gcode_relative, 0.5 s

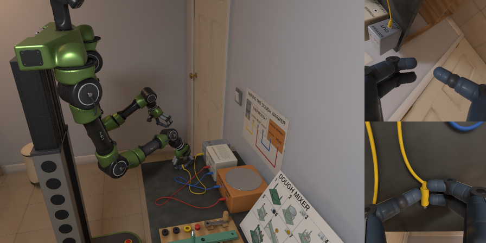R 507 36 859, 1 0 -100, -100 -6 -1, 7, tips 0 -14 128, 12 10 130, -12 11 130. L 470 273 1007, 59 -26 -76, -41 72 -56, 23, tips 0 20 129, 12 -20 131, -12 -20 130. Base. Camera 238 -1242 1808, 18 87 -45, 98 -21 -1

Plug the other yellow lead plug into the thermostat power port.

T1 G91 G1 X-0.4 Y0.3 Z2.2 A0.0 B0.0 C0.0 S0.0
T1 M100 (thumb) 0.0 10.8 -7.4
T1 M100 (index) 0.0 -4.1 -4.3
T1 M100 (middle) 0.0 -7.0 -4.9
T2 G91 G1 X0.0 Y0.0 Z0.0 A0.0 B0.0 C0.0 S22.7
